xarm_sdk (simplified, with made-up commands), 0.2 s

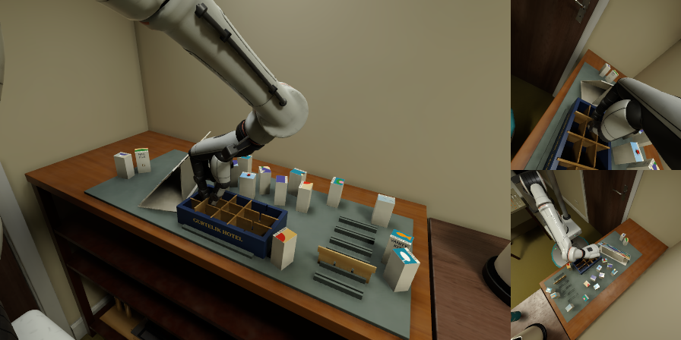R 528 72 66, 1 10 -99, 13 99 10, 0, tips 22 55 176, 23 74 178, 9 64 89, -15 61 79, -31 59 72. Base. Camera 80 -277 436, 79 40 -46, 47 -88 5
arm.set_servo_cartesian([528.0, 71.7, 66.3, 174.0, -0.4, 172.7])
arm.set_gripper_position(0)
arm.move_thumb(21.5, 55.2, 176.0)
arm.move_index(23.5, 73.7, 178.4)
arm.move_middle(9.2, 64.4, 89.0)
arm.move_ring(-14.6, 61.2, 79.5)
arm.move_little(-31.2, 59.3, 72.3)
base.move(0.0, 0.0, 0.0)

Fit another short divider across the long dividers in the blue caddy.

arm.set_servo_cartesian([528.0, 70.8, 58.6, 174.0, -0.4, 172.7])
arm.move_thumb(21.5, 59.2, 175.0)
arm.move_index(23.5, 69.7, 177.4)
arm.move_middle(9.2, 64.4, 88.9)
arm.move_ring(-15.0, 61.7, 79.0)
arm.move_little(-30.6, 59.2, 72.3)
base.move(0.0, -0.1, 0.0)
